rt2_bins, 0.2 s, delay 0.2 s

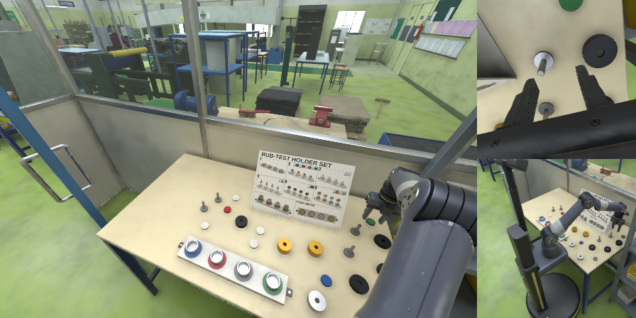R 630 -172 114, -1 1 -100, -1 -100 -1, 49. Base. Camera 22 185 753, 74 29 -61, 37 -93 0

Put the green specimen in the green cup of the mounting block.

0 149 116 111 128 128 128 142 128 128 128
